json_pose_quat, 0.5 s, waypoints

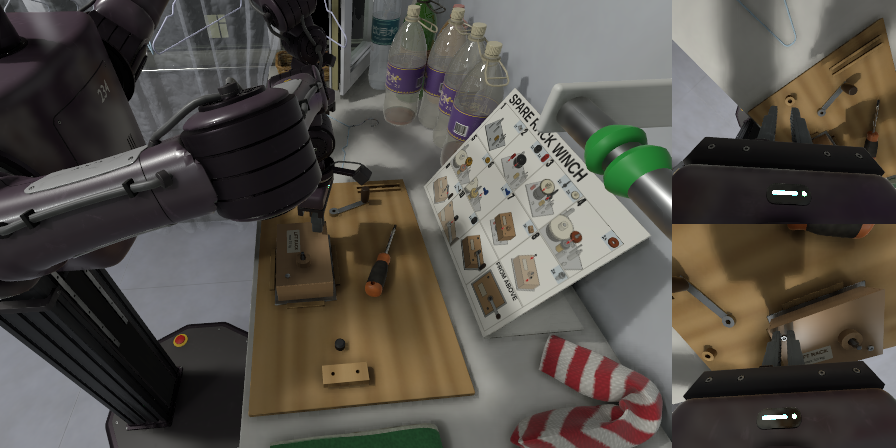R 421 67 80, 1 0 -100, -25 -97 0, 8. L 415 271 155, 0 0 -100, 76 -65 0, 19. Base. Camera 411 -460 626, 6 69 -72, 100 -9 0
{"right": {"position": [0.421, 0.067, 0.080], "rotation": [0.000, -0.992, 0.128, -0.003], "gripper": 0.008}, "left": {"position": [0.415, 0.271, 0.155], "rotation": [0.001, 0.907, 0.421, 0.000], "gripper": 0.019}, "base": [0.000, 0.000, 0.000]}

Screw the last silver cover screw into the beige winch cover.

{"right": {"position": [0.419, 0.068, 0.080], "rotation": [0.000, -0.755, 0.655, 0.000], "gripper": 0.000}}
